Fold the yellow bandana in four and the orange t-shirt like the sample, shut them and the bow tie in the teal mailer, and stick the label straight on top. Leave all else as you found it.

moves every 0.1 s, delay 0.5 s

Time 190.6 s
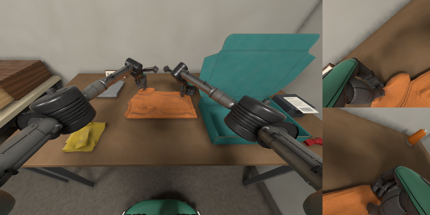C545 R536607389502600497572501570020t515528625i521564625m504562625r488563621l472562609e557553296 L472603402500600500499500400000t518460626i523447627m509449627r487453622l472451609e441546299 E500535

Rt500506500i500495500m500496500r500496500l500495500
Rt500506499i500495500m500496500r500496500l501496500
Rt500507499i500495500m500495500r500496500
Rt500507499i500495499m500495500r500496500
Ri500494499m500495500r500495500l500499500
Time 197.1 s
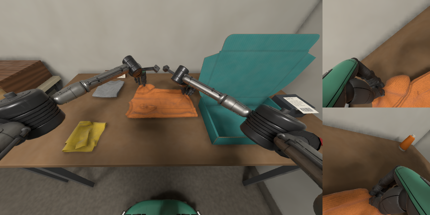C545 R535601386501599517572488569000t515540625i522552626m506550626r488547622l472549609e570558292 L473591396500598517499517402000t518460626i523447627m509449627r487453622l472451609e420546295 E500535

L499500500
hold
hold
hold
hold
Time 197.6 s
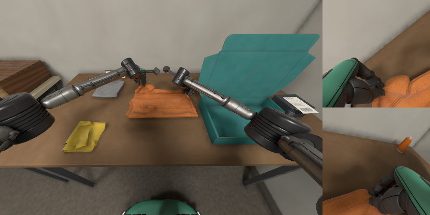C545 R535600385501598522572484568000t515540625i522552626m506550626r488547622l472549609e572559291 L473589391500597523498523403000t518460626i523447627m509449627r487453622l472451609e415547293 E500535

hold
R500498498502500500500 L501499496501500500500
R500497497504500500500 L501498491503500499500
R501497496506500500500 L501498487504499499500
R500496496507500500500 L500499485504499500500
R500496495507500500500 L501499484505500500500e487501493
R501497495508500500500 L501499483505500500500e485501492
R502497494509500500500 L501499481506500500500e486502491
R501498493509500500500 L501500480506500500500
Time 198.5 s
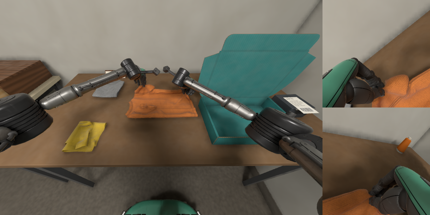C545 R535599384501597524571483568000t515540625i522552626m506550626r488547622l472549609e573559291 L473589390500597524498524403000t518460626i523447627m509449627r487453622l472451609e413547292 E500535

R501498493509500501500 L501500480506500500500
R501501492510500501500 L501503480506500500500
R501501493510500500500 L501506481506500500500
R501502493510500500500e509504494 L501509481507500500500
R501502493510500500500 L501512481506500500500
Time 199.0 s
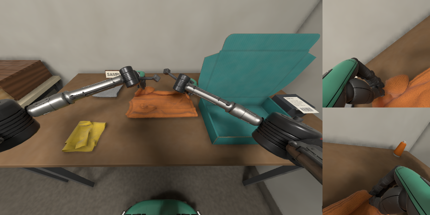C545 R536597382501593537571474565000t515540625i522552626m506550626r488547622l472549609e578561288 L474588382500595532499532405000t518459626i523447627m509449627r487453622l472451609e406549288 E500535

R501503492510500500500 L500513482506500500500
R501504492509500500500 L500513483506500500500
R501505493508500500500 L500513484506500500500
R501505493508500500500 L500512486505500500500
R501506493507500500500t503528487i498482493m499491496 L500511487504500500500e496505494
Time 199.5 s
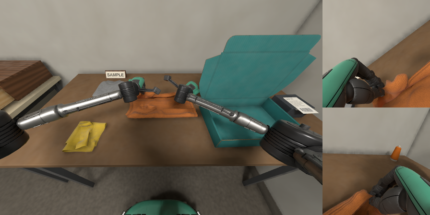C545 R536597380500585552571463560000t515540625i522552626m506550626r488547622l472549609e583564284 L474590372501590543500543410000t518459626i523447627m509449627r487453622l472451609e401553283 E500535

R500506494506500500500t503529486 L500510489504500500500e497504496
R499506495505500500500 L500508491
Rt504531486i500481492m501491495 L501505494502500500500
L501501498
Rt505532485
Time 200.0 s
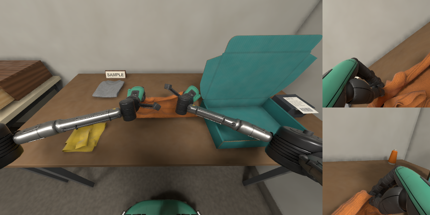C545 R536599376500576565571455553000t515540625i522552626m506550626r488547622l472549609e586567281 L474596364501585552500552415000t518459626i523447627m509449627r487453622l472451609e397558278 E500535

Ri499480491
Rt504533484m499490495
hold
hold
hold
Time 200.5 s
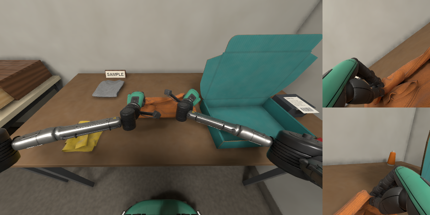C545 R536601375500572570571451550000t515540625i520552626m505549626r488547622l472549609e587569279 L474599361501583556500556417000t518459626i523447627m509449627r487453622l472451609e396559277 E500535

hold
Rt504533484
L500500499
R500501499499500500500 L499503498
R499502498498500499500 L499506496500501501500
R498502497497500499500m502490495 L499507495
R497502497497500500500 L500506495
L500504497
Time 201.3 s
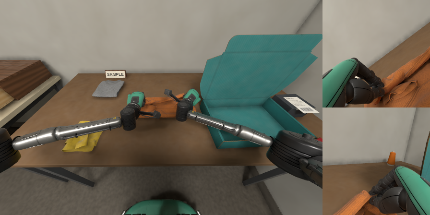C545 R536601375500572570571451550000t515541625i522552626m503549626r488547622l472549609e587569279 L474599361501583556500556417000t518459626i523447627m509449627r487453622l472451609e397559277 E500535

hold
hold
hold
hold
Lt501465483i496520491
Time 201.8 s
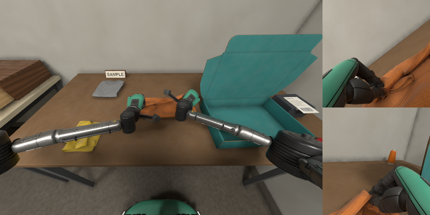C545 R535602374501574567571453552000t515542625i522552626m502548626r488547621l472549609e587569279 L474602359501583556499556417000t518459626i523447627m509449627r487453622l472451609e396560276 E500535

Rt503523489i497486494m502496497r500504501l499504500 Lt500474488i496514494m496509494r500496500l500497501
Rt501504496i498500498m501507499r498514503l499510501 Lt498494496i499499499m496497498r500490500l499491501
Rt500489499i499512500m502516499r499514500l499516500 Lt498510499i500495498m498489499r500486500l500486500
Rt500485500i500511499m501517501r500513499 Lt499514499i501488499m499484499r500485500l500485500
Rt501483501i501513499m501513500r501509498l501507499 Lt499516499i500487498m499485499r500489500l501490499
Rt500492501i500506499m501505500l501506500 Lt499508500i500491500m499493500l501494500
Rt500498501i500502500l501504500 Lt500502500i500498500m500499500
Rm500499500
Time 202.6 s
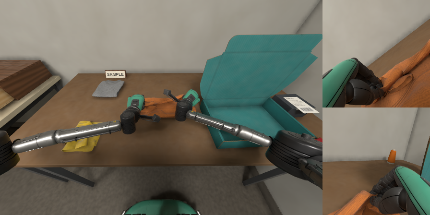C545 R535602374501574567571453552000t514542623i520555626m503552625r487555623l471555610e586569279 L474602359501583556499556417000t516459625i521445626m505448626r487447622l471445610e396561276 E500535

Rt500502500
Ri500499500 Lt500499500
hold
hold
L500500499499500500500
R500500500498500499500 L500500500498500500500
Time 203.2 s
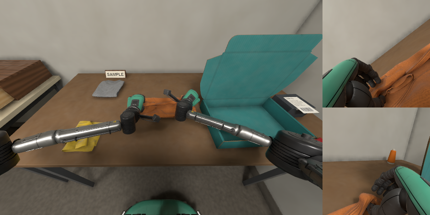C545 R535602374501574567571453552024t515527625i521566625m504566625r487567621l472568609e586569279 L474602359501583556499556417024t515473624i521434625m504434625r487434622l473432610e396561276 E500535

R499499499497499498500 L500499500497500500500
R498499499496498498500 L500499500496500500500
R498499499495497498500 L500499500495500500500
R498499500494496498500e502493503 L500499500494500500500
R498499499494496498500 L500499500494500500500
R498500499493496497500 L500498500493500500500
R498500498492496497500 L500499499493500500500
R497499498492495497500 L500499498492500500500
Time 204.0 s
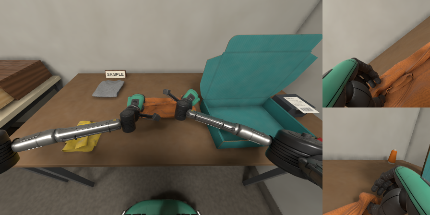C545 R535602373501577564570453554023t515528624i521566625m504566625r487567621l472568609e586569280 L474603359501585553499553415023t515472624i521434625m504434625r487434622l473432610e396560276 E500535

R497500497493494497500 L500499497492500500500
R498501496493493496500 L500499496492500500500
R498501495493493496500 L500499495491500500500
R497501495492493497500 L500499494491500500500
R497500494492493497500 L501499493491500500500e500492504
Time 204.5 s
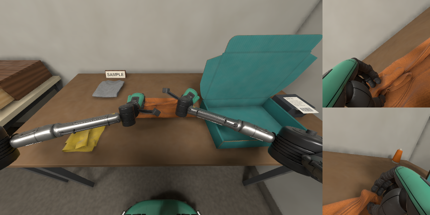C545 R534602373501584555564457564023t515528624i521566625m504566625r487567621l472568609e587566281 L474603358500590543499543410023t515472624i521434625m504434625r487434622l473432610e396558277 E500535

R497500493492492496500 L500500492491500500500
R497500493492492496500 L500499491491500500500
R497500493493491497500 L500499491492500500500
R497499492494491497500e507491500 L500499491494500500500
R497498491494491497500 L499498492495500500500
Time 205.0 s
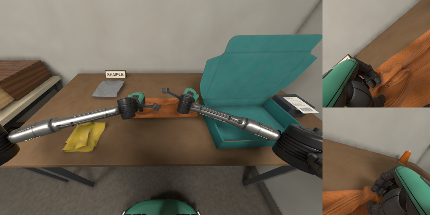C545 R532603370500590544553463576023t515528624i521566625m504566625r487567621l472568609e589564281 L474603356500596529499529404023t515472624i521434625m504434625r487434622l473432610e396556279 E500535

R497498492494491497500 L499497492495500500500
R497497491494491498500 L498496492495500500500t500497500r500504500l500504500
R497497491494491498500 L498496491496500500500t500493499i500502500m500502500l500505500
R496496490494491498500 L497495491496501500500t500501500i500500501m500501500r500499500l500499500
R496495490494491498500 L497494491496503500500
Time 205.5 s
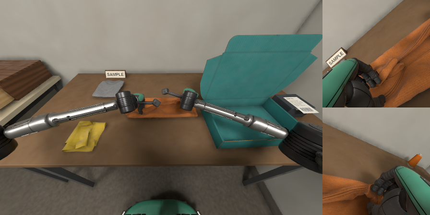C545 R531603366501595532539471587023t515528624i521566625m504566625r487567621l472568609e592561280 L474603351500599515498515401023t515472624i521434625m504434625r487434622l473432610e396553280 E500535

R497492490495491498500 L495491491497505500500i500499500m500499500
R496489490495492499500 L495489491497506500500
R496487489495493499500 L493487491497506500500
R496487489496493499500 L493486492498506500500
R497486490497494499500 L493485492498506500500
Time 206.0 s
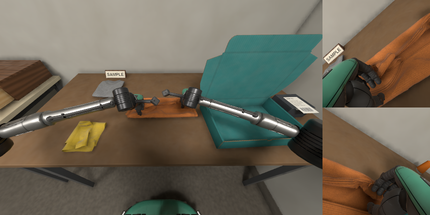C545 R529602361500598522523479595023t515528624i521566625m504566625r487567621l472568609e595558280 L473601346500600507498507400018t515468624i521435625m504435625r487437622l473435610e395552279 E500535

R496486491497494499500 L493486493498505501500
R497487492497495499500 L494487493498504500500
R497490493497496500500 L495490494498503500500
R498494496498498500500 L497493496499502500500
L499497499
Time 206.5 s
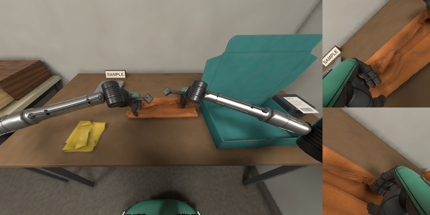C545 R527597356500599513510487599023t515528624i521566625m504566625r487567621l472568609e598554279 L470596342501600503488503401023t515473624i521434625m504434625r487433622l473432610e390548276 E500535

hold
hold
hold
hold
R498499499500498500500t500494500i500506500m500506500r500505500l500506500 L496499502500503500500t500506500i500494500m500494500r500494500l500494500
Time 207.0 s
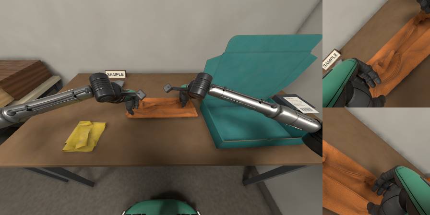C545 R526592352500600509502491600023t515528624i521566625m504566625r487567621l472568609e599552279 L467590339500600500481500402023t515473624i521434625m504434625r487433622l473432610e387545273 E500535

R495498498499495500500t500489500i500510500m500511500r500510500l500510500 L491498505500506500500t500510500i500490500m500490500r500490500l500490500
R492498497499493500500t500490500 L487497507500509500500
R490497497499492500500e500495502 L485497508500510500500e492492491
R489498496499492500500i500502500 L484497510500512500500m500498500
R488497496499491500500 L483496511500513500500
R487498495499489500500 L483496511500514500500
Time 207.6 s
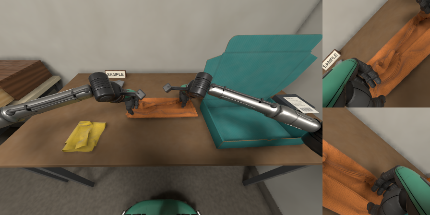C545 R525592352501600509501491600024t515527624i521567625m504567625r487567621l472569609e599552279 L467590339500600500480500402025t515474624i521433625m504433625r487432622l473430610e387545272 E500535

R486496495499488500500 L482497512500515500500
R486497494498488499500 L483498512500516500500
R485496494498488499500 L484499513500516500500
R485497495499488500500 L485499513501516500500
R486497495499488500500 L486500512501517500500
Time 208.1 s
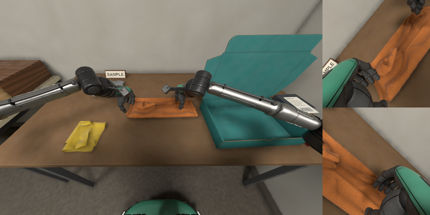C545 R521591350500600507487493599044t515517624i521576625m504577625r487577621l472578609e599551280 L459588344500600499462499408043t515482624i521424625m504424625r487424622l472422610e383542268 E500535

R486497495498488500500 L488500511500517500500
R486496495498489500500 L489500511500516500500
R486496495499489500500 L490499511500515500500
R487497495499490500500 L491500510500514500500
R489497496499491500500 L493499509500513500500
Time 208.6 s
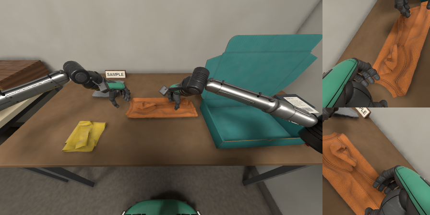C545 R513589347500600504466496594044t515517624i521576625m504577625r487577621l472578609e597550281 L451587350500600500438500421043t515482624i521424625m504424625r487424622l472422610e382542267 E500535

R490498496499492500500 L494500508500511501500
R491498497499493500500 L496500507500509501500
R493498497499494500500 L497500505500508500500
L498499503
hold
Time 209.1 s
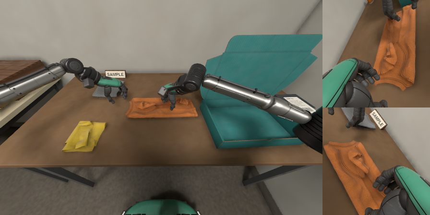C545 R506588345500600502449498586044t515517624i521576625m504577625r487577621l472578609e595549284 L446587356500600500419500441043t515482624i521424625m504424625r487424622l472422610e385543270 E500535

hold
hold
hold
hold
R500501500
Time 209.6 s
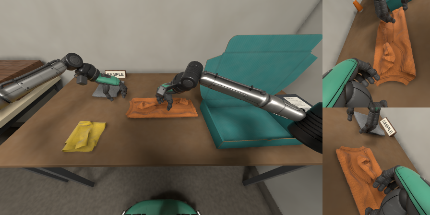C545 R502587343500600500439500579044t515517624i521576625m504577625r487577621l472578609e593549285 L444587359500600500411500454043t515482624i521424625m504424625r487424622l472422610e388544274 E500535

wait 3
B502501500
B509504500
L500500500 B518508500
R499501502 B524511499
B525511499
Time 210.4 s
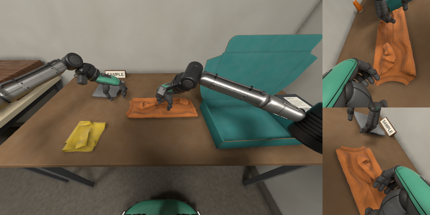C545 R502588343499600500439500580044t515517624i521576625m504577625r487577621l472578609e593549285 L444587359500600500411500454043t515482624i521424625m504424625r487424622l472422610e388544274 E500535

B520509499
B511505500
hold
hold
hold
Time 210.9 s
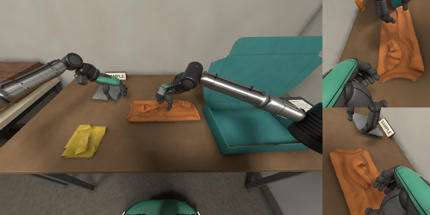C545 R502588343499600500439500580044t515517624i521576625m504577625r487577621l472578609e593549284 L444587359500600500411500454043t515482624i521424625m504424625r487424622l472422610e388544273 E500535

hold
hold
hold
hold
hold
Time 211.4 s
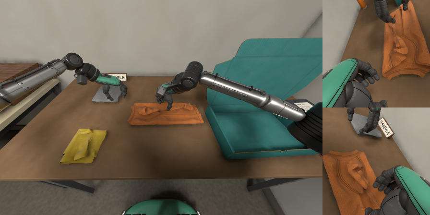C545 R502587343499600500439500580044t515517624i521576625m504577625r487577621l472578609e592549286 L444587359500600500411500454043t515482624i521424625m504424625r487424622l472422610e388544275 E500535

hold
hold
R496500499500497500500t500496500i500505500m500504500r500505500l500505500 L502501501500502500500t500505500i500495500m500495500r500495500l500495500
R492500497500494500500t500493500i500507500m500506500r500507500l500507500 L504501501500503500500l500494500
R488500495500491500500t500494500 L506502501500505500500
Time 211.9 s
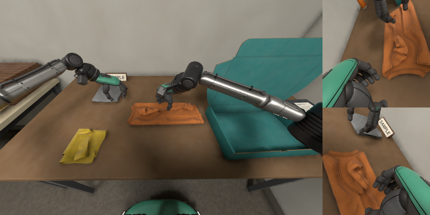C545 R502587343499600500439500580044t515517624i521576625m504577625r487577621l472578609e593549285 L444587359500600500411500454043t515482624i521424625m504424625r487424622l472422610e388544274 E500535

R486500494500490500500m500503500 L506503501500505500500r500498500
R484500494500488500500 L508504502500506500500
R482500494500487500500 L509505502500507500500
R480501494500486500500 L510505502500508499500
R478501493500485500500 L510505502500508499500
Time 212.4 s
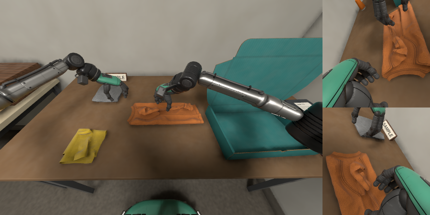C545 R500588343500600500435500576053t515513624i521581625m504581625r487582621l472584609e592550285 L445588359500600500410500457052t515486624i521420625m504420625r487419622l472417610e389544275 E500535

R477501493501484500500 L510505503501509500500
R477502493501483500500 L511505502501509500500
R476503493500483500500 L511505502500509500500
R476503494500484500500 L511505503500508500500
R476504494500484500500 L511505503500509500500
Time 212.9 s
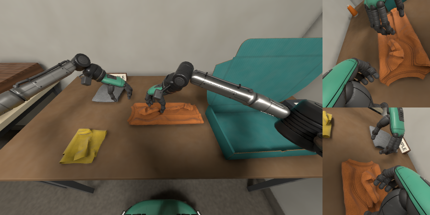C545 R491588340500600500420500560057t515511624i521583625m504583625r487583621l472585609e587550288 L449590360501600499405501468053t515487624i521419625m504419625r487418622l472416610e392546278 E500535

R476505495500485500500 L510505503500508500500
R477507495500485500500e477500506 L509504502500508500500
R478509495500486499500 L509504502500507500500
R480510496500487499500 L509504502500507499500
R481510497500489500500 L508504502500506499500
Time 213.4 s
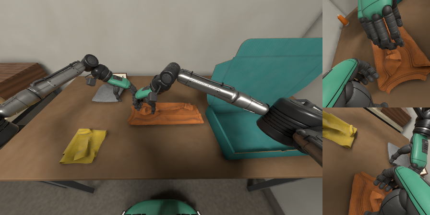C545 R479589337500600500406500534057t515511624i521583625m504583625r487583621l472585609e578552292 L454593362501600500402501483053t515487624i521419625m504419625r487418622l472416610e398547283 E500535

R484508498500491500500 L506503501500505500500
R488507498500493500500 L505502501500504500500
R493504498500496500500
L502499500501501500500
hold
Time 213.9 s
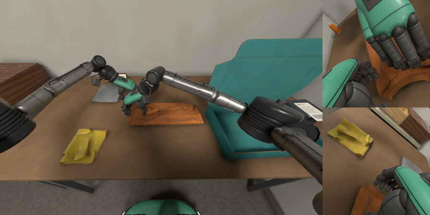C545 R468594335502600500400502510057t515511624i521583625m504583625r487583621l472585609e566553295 L459596363502600500400502496053t515487624i521419625m504419625r487418622l472416610e405549288 E500535

hold
L500500500
hold
R500501500 L500501500
R500503499 L501503500
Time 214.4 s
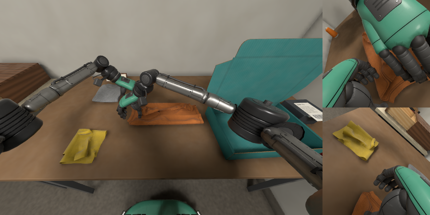C545 R464596334502600500400502501057t515511624i521583625m504583625r487583621l472585609e560554295 L461596363502600500400502501053t515487624i521419625m504419625r487418622l472416610e408549289 E500535

R499505499 L501505501
R499507499500499499500 L502507502
R499508500 L502508502
R499509500 L502509502
R499509500 L502509502
R499509499501500500500 L503509502499500500500
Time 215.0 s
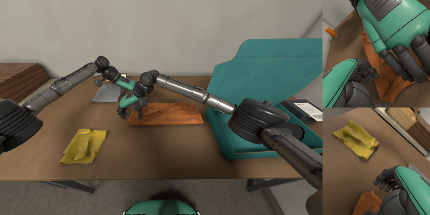C545 R464597334502600500400502501057t515511624i521583625m504583625r487583621l472585609e560554295 L461597364502600500400502501053t515487624i521419625m504419625r487418622l472416610e408549289 E500535

R499508499 L502508502
R499506499 L502506501
R500504500500500499500 L501504501
hold
L500500500
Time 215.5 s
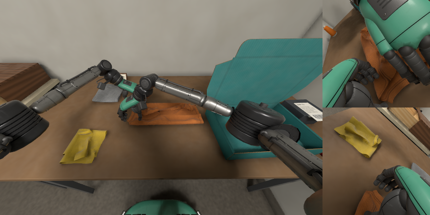C545 R463602334503600500400503501057t515511624i521583625m504583625r487583621l472585609e558556295 L462602365502600500400502501053t515487624i521419625m504419625r487418622l472416610e410551290 E500535

hold
hold
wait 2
R500501499 L500501500
R500502499 L500502500
R500503500 L500503499
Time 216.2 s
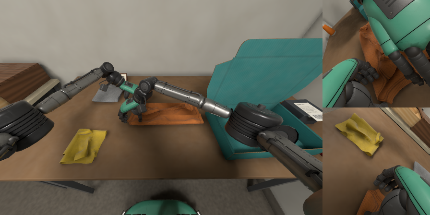C545 R463604334503600500400503501057t515511624i521583625m504583625r487583621l472585609e558557295 L463604365502600499400502501053t515487624i521419625m504419625r487418622l472416610e412552291 E500535

R500503500 L500502499
R500503500 L500502500
R500503500 L500502500
R500503500 L500503500
R500503499 L500503500
R500502499 L500503500
R500502500
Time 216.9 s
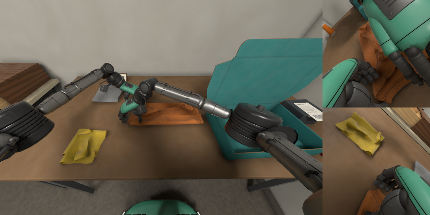C545 R463605334503600500400503501057t515511624i521583625m504583625r487583621l472585609e558557294 L463605365502600499400502501053t515487624i521419625m504419625r487418622l472416610e412552291 E500535

R500503500 L500502499
R500504500
L500503500500500500500i499499500
hold
R501503500 Lm500499501
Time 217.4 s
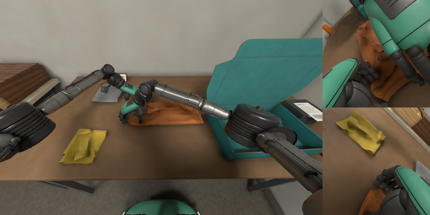C545 R463607334503600500400503501057t515511624i521583625m504583625r487583621l472585609e558558294 L463606366502600499400502501053t515487624i521419625m504419625r487418622l472416610e413553291 E500535

Lm500499501
Rt501500500
Rm500501500 Li500499501
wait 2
Rt501506500i500495500m500495500r500495500l500495500 L500503500500500500500t500495500i500505499m500505500r500505500l500503500
Rm500495500 L500502500500500499500
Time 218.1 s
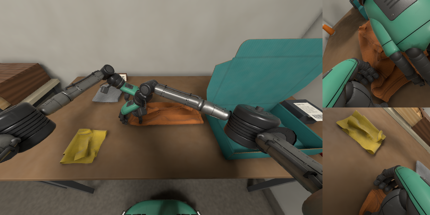C545 R463607334503600501400503500057t514511624i521583625m504583625r487583621l472585609e558558294 L463607366503600500400503501053t515487624i521419626m504419625r487418622l472416610e413553291 E500535

Rr500495500 L499502500t500495500i500505500m500505500r500505500
Ri500495500m500495500r500495500l500496500 Lt500496500i500505500m500505500r500505500l500503499
Rt500505500i500495500m500495500r500495500l500496500 L499503500t500496500m500505500r500505500
Ri500495500r500495500l500496500 L499503500i500505500m500505500r500505500l500503500
Rt500505500i500495500m500495500r500495500l500496500 Lt500497500i500505500m500505500r500505500l500506500
Ri500495500m500495500r500495500l500496500 Lt500497500r500505500
Rt501505500i500495500r500495500l500495500 Lt500496500i500505500m500504500r500505500l500505500
R499503501t501506500i500495500m500495500r500495500l500495500 Lt500496500i500505500m500504500r500505500l500505500
